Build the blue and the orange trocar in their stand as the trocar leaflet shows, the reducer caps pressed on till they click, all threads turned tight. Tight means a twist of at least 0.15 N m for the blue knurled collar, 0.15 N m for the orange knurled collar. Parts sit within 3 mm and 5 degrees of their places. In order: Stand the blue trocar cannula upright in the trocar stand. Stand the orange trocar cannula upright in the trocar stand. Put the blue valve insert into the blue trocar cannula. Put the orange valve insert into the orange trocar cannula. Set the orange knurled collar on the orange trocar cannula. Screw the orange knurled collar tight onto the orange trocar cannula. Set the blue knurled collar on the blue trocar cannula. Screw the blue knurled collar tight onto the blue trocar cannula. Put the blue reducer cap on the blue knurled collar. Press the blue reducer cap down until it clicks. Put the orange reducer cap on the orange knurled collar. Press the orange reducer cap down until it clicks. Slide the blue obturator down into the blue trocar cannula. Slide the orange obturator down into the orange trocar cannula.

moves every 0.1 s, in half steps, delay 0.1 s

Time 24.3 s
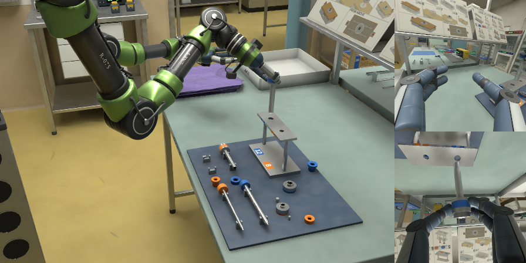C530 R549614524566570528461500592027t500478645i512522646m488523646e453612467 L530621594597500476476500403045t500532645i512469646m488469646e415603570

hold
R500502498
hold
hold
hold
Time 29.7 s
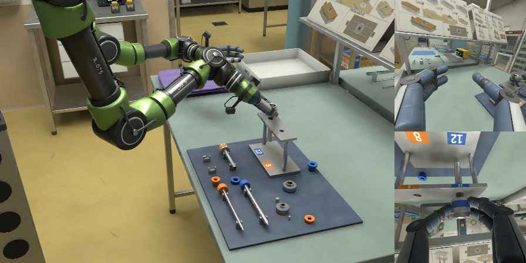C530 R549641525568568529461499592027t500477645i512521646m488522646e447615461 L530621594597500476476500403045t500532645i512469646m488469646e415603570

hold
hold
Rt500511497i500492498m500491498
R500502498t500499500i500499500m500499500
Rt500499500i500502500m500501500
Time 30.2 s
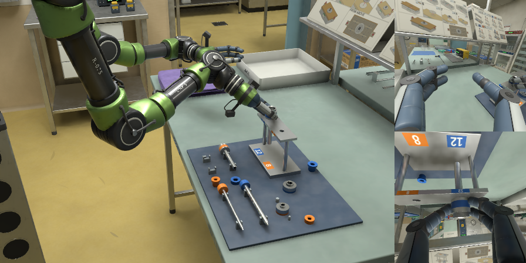C530 R549642525568567529461499592028t500477645i512521646m488522646e447615460 L530621594597500476476500403045t500532645i512469646m488469646e415602570

Rt500498500i500503500m500503500
Rt500498500i500505501m500504500
Rt500495500i500508501m500506500
Rt500494499i500510501
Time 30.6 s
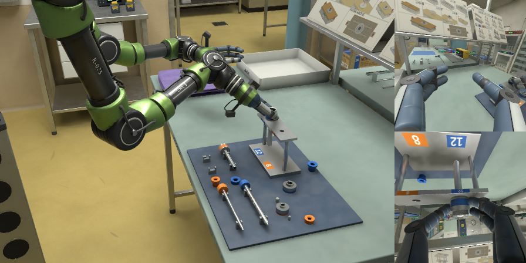C530 R549642524568567529461499592034t500473646i512522645m488526646e447615460 L530621594597500476476500403045t500532645i512469646m488469646e415602570

Rt500496499i500511501m500504500
Rt500498500i500511501
hold
Ri500508502
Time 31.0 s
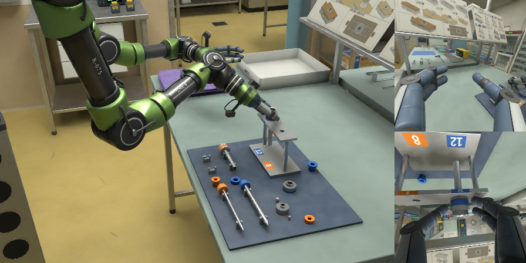C530 R549642524568567530461499592044t500468645i512529646m488530646e447615460 L530621594597500476476500403045t500532645i512469646m488469646e415602570

R498500499i500506502
R498496499
R498494499i500503501
R498482499
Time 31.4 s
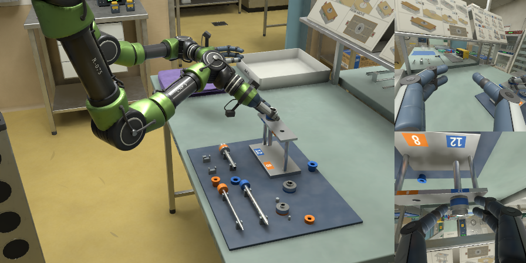C530 R549642524568568530461499592047t500468645i512535647m488530646e447615460 L530621594597500476476500403045t500532645i512469646m488469646e415602570

R500466498i500500501
R498446499493496504500t500504500i500495499m500497500
R494428499478486512500i500494499
R484424502460476520500i500494499
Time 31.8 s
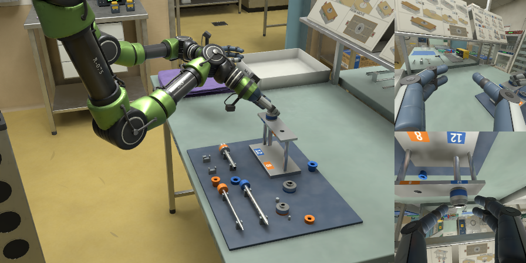C530 R549635524565570528459502591043t500471645i512532647m488528646e448614462 L530621594597500476476500403045t500532645i512469646m488469646e415603570

R468432504447466527500t500501500i500499500m500500501
R454454505438462532500t500504499i500497499m500497500
R442480506434458533500t500501500i500497500m500499500
R437506505432458535500
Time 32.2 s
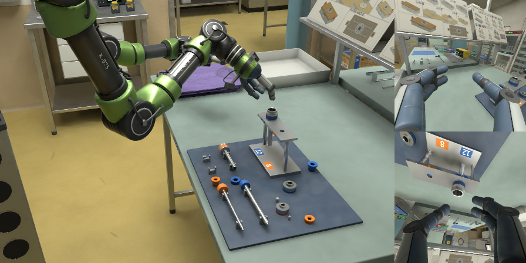C530 R543626525550585516442519579038t500473645i512529646m488527647e452612467 L530621594597500476476500403045t500532645i512469646m488469646e415603570

R437524505432458535500t500498500
R439536505432458535500t500499500
R442544506432458535500
R444550506432458535500
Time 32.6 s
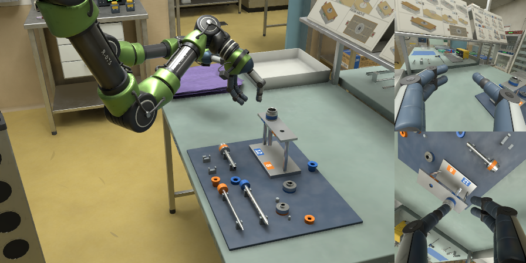C530 R531632526530594486418533547038t500472645i512527647m488527647e453610474 L530621594597500476476500403045t500532645i512469646m488469646e415603570

R446554507434458535500
R448558507434458535500
R448564507434458535500
R451568504434458533500
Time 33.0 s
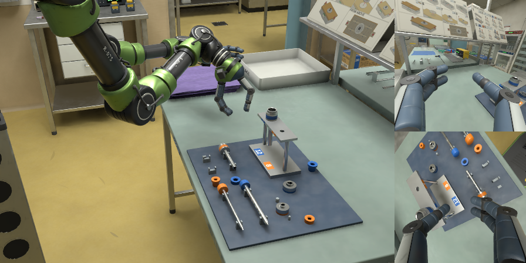C530 R523640526519589459406528517038t500472645i512527647m488527647e452609478 L530621594597500476476500403045t500532645i512469646m488469646e415603570

R453576503434458533500
R460578504438460532500
R468578504446466530500
R480570501458474523500
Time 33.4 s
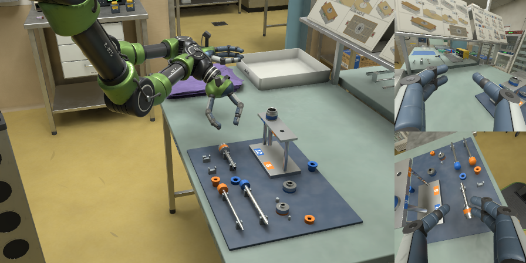C530 R515654527518568429402508483038t500472645i512527647m488527647e451605485 L530621594597500476476500403045t500532645i512469646m488469646e415603570

R487560499477484514500
R495542497
R497524497
hold
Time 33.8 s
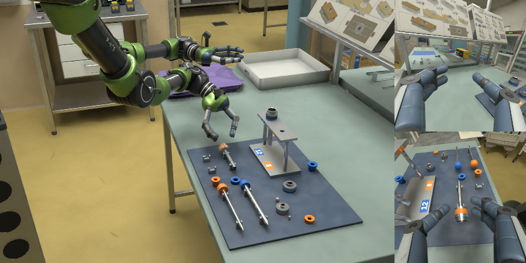C530 R514662527519561423403500476038t500472645i512527647m488527647e452603489 L530622594597500476476500403045t500532645i512469646m488469646e415603570

hold
hold
R501512498
R503528495
R503540495502500500500
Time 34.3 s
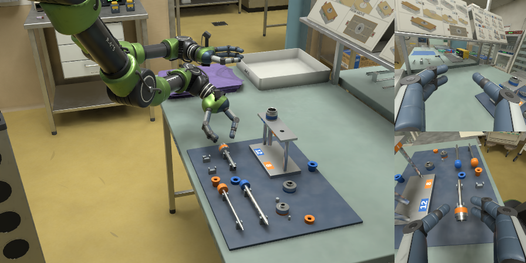C530 R514663527519562423403500476038t500472645i512527647m488527647e452602490 L530621594597500476476500403045t500532645i512469646m488469646e415603570

R501544496
R500540498
R500532498t500504500i500496500m500496500
R499522496i500495500m500495500
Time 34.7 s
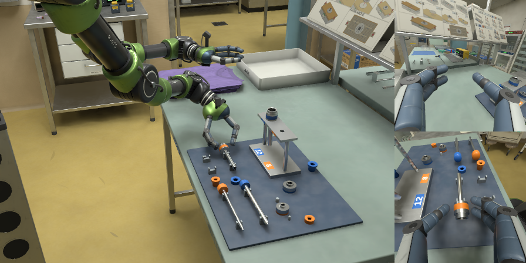C530 R514670526519562424403500476038t500472645i512527647m488527647e453600493 L530621594597500476476500403045t500532645i512469646m488469646e415603570

R499512496t500504500i500495500
R499506496t500504500i500495500m500495500
Rt500504500i500495500m500495500
Rt500499500i500495500m500495500
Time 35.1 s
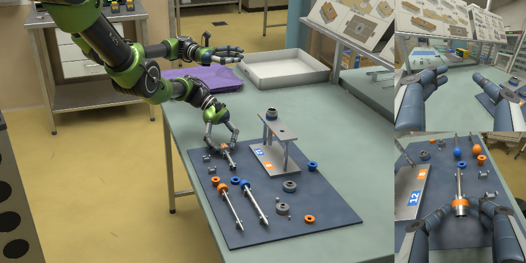C530 R514673526519562424403500476028t500477645i512522647m488522647e454598495 L530621594597500476476500403045t500532645i512469646m488469646e415603570

Rt500504499i500497499m500497499
Rt500513495i500491496m500491496
Rt500521491i500485494m500485494
R500488498t500522491i500484494m500484494
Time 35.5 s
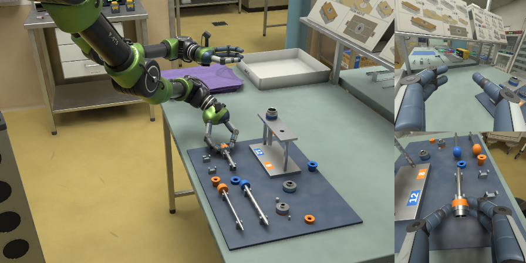C530 R514673526519562424403500476025t500478645i512520646m488520646e455598495 L530621594597500476476500403045t500532645i512469646m488469646e415603570

R500468498
R501444498504502499500t500520492i500484494m500483494
R502428493509506496500
R513410486525514492500i500483494
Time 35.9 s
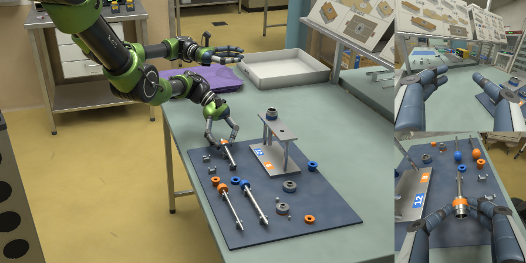C530 R515668527519563425403501476023t500480644i512520646m488520646e453600492 L530622594597500476476500403045t500532645i512469646m488469646e415603570

R528392479542526488500
R544380469557534482500
R554376462565538480500
R560382459568540477500
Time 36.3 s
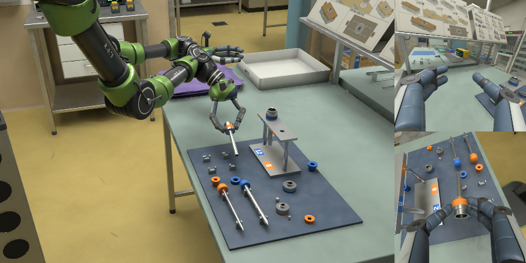C530 R519651524514579440401512492023t500480644i512520646m488520646e452607482 L530621594597500476476500403045t500532645i512469646m488469646e415603570

R564386458568540477500
R564392458568542477500
R565396455569540479500
R565402453569540479500
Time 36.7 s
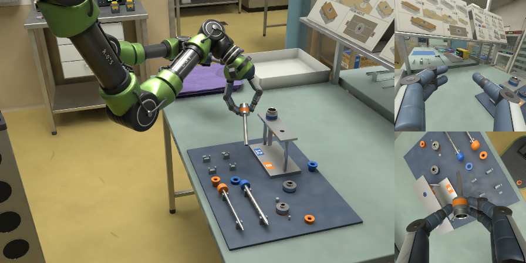C530 R530633518514595473405521523023t500480644i512520646m488520646e454610473 L530621594597500476476500403045t500532645i512469646m488469646e415603570

R569404452568540477500
R571410452568542477500
R574412451568542477500
R572428451567538479500
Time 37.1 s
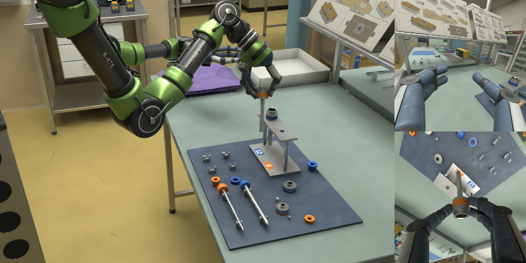C530 R543617511524597509416516552023t500480644i512520646m488520646e458611467 L530621594597500476476500403045t500532645i512469646m488469646e415603570

R567452455561536481500
R551482463550528484500
R529506476533520490500
R512518489519510493500
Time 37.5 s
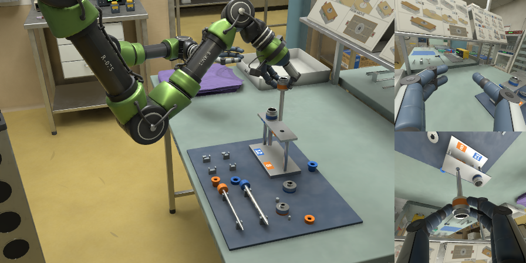C530 R555610505539585536430501572023t500480644i512520646m488520646e460612460 L530621594597500476476500403045t500532645i512469646m488469646e415603570

R501522498
R500522498
R498520499
R498516499
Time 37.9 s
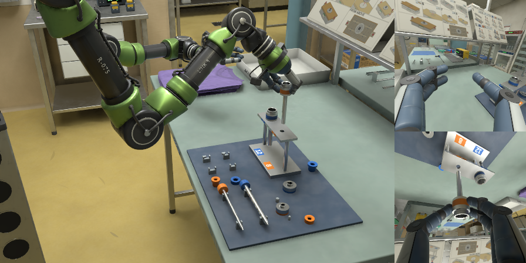C530 R555613505540583538432499573023t500480644i512520646m488520646e458613458 L530621594597500476476500403045t500532645i512469646m488469646e415603570

hold
R498502499
hold
hold
hold
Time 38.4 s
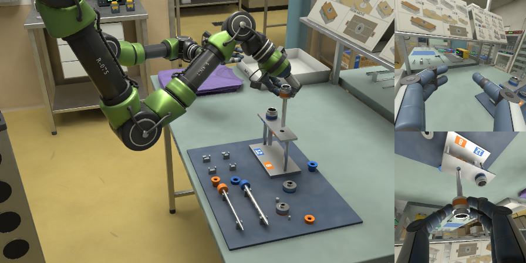C530 R555615505540583538432500573023t500480644i512520646m488520646e457613458 L530621594597500476476500403045t500532645i512469646m488469646e415603570

R498500500499502502500
hold
R500502500t500519493
R500504498498500500500
R498508499
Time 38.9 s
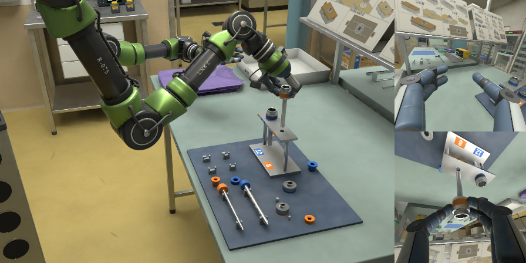C530 R555616505540584537432499574023t500480644i512520646m488520646e458613458 L530621594597500476476500403045t500532645i512469646m488469646e415603570

R498510499
R498510499
R498510499
R498510499
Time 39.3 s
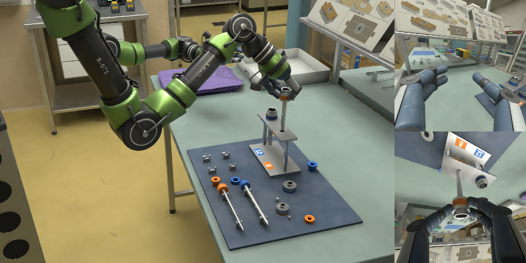C530 R555617505539584537432500573023t500480644i512520646m488519646e457613458 L530621594597500476476500403045t500532645i512469646m488469646e415603570

R498510499
R498510499
R498510499
R498512499
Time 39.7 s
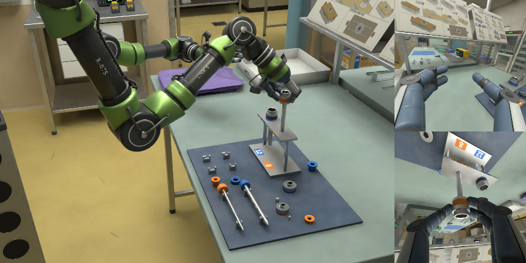C530 R555619505539584537432500574023t500480644i512520646m488519646e456613458 L530621594597500476476500403045t500532645i512469646m488469646e415603570

hold
R498506499
hold
hold
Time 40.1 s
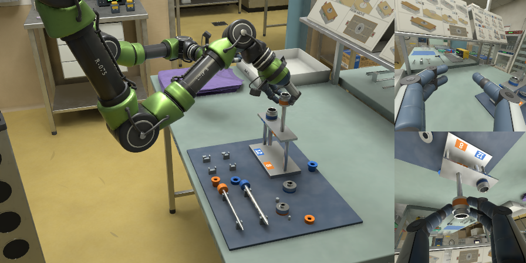C530 R555621505539584537432500574023t500480644i512520646m488519646e455614457 L530621594597500476476500403045t500532645i512469646m488469646e415603570

hold
R498522499
R498550499
R498580499502500500500
R498592499
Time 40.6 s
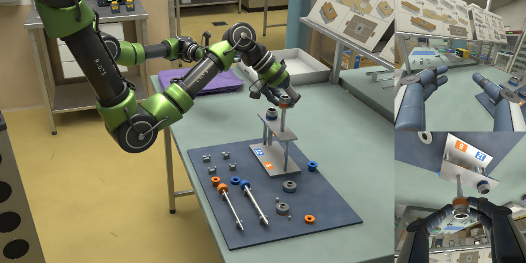C530 R555624505539584537432500574023t500480644i512520646m488519646e454614456 L530621594597500476476500403045t500532645i512469646m488469646e415603570

R498588499
R498572499
R498546499
hold
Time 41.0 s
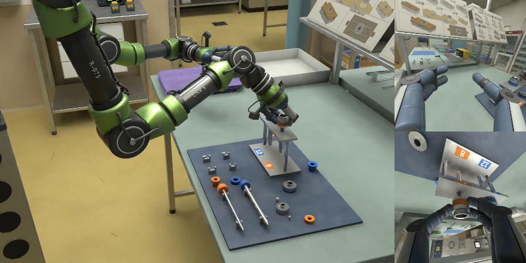C530 R555639505539584537432499574023t500480644i512520646m488519646e450616454 L530621594597500476476500403045t500532645i512469646m488469646e415603570

hold
hold
Rt500514495i500487495m500487495
R500500498t500505499i500496499m500496499
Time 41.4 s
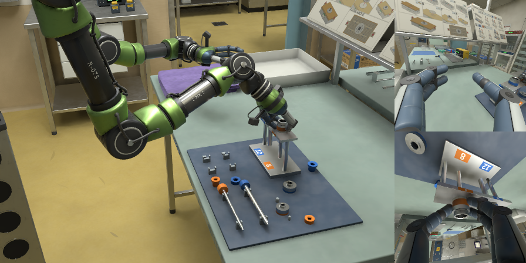C530 R555642505540584537432499574023t500479644i512520646m488519646e449616453 L530621594597500476476500403045t500532645i512469646m488469646e415603570

R500502498t500499500i500501500m500501500
Rt500498500i500502500m500502500
Rt500498499i500504500m500503500
Rt500497500i500505501m500504500
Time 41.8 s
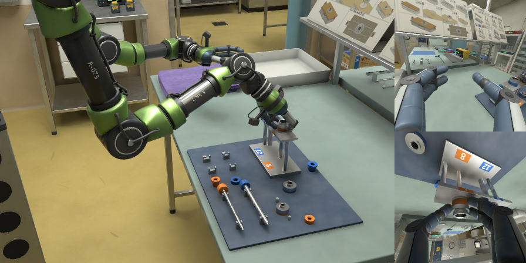C530 R555642505540584538432499574027t500476645i512520645m488521646e449616453 L530621594597500476476500403045t500532645i512469646m488469646e415602570

Rt500494500i500509501m500506500
Rt500495501i500510501
Ri500510502
Ri500509502
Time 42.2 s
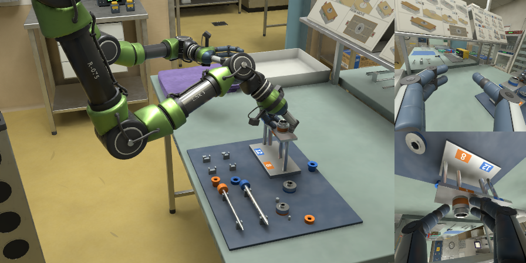C530 R555642505540584537432499574038t500471645i512526645m488527646e449616453 L530621594597500476476500403045t500532645i512469646m488469646e415602570

Rm500501500
R498500500i500508501
R498498500i500507501
R498494500
R498488499
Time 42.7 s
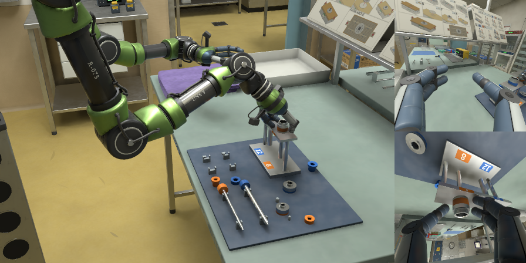C530 R555642505539584537432499574042t500471645i512531646m488528646e449616453 L530621594597500476476500403045t500532645i512469646m488469646e415602570

R498476499i500502501
R500462498500500500500t500502500i500497500m500499500
R506444499495496505500i500495499
R520432497488490509500i500494499
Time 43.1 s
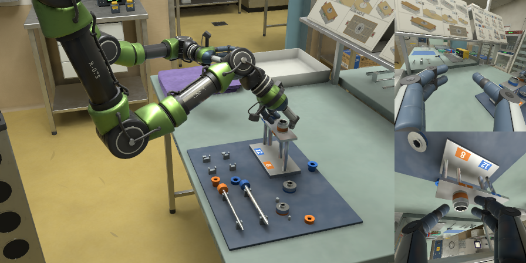C530 R555638505539584537432499573042t500472645i512533647m488528646e450616454 L530621594597500476476500403045t500532645i512469646m488469646e415603570

R550444492478484518500i500499499
R579474487469476524500t500504500i500498500m500497500
R600522486460472530500t500500501i500497500m500499500
R603564485457468533500t500502500i500498500m500498500
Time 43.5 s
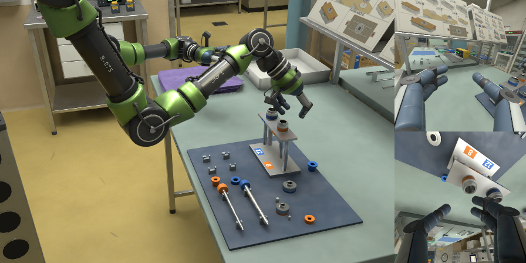C530 R564631504527592529425501566036t500474645i512529646m488526646e462611459 L530621594597500476476500403045t500532645i512469646m488469646e415603570

R587600487456468531500t500498500i500498500m500501500
R567618490460470528500
R539616492468476522500
R520602497477482516500
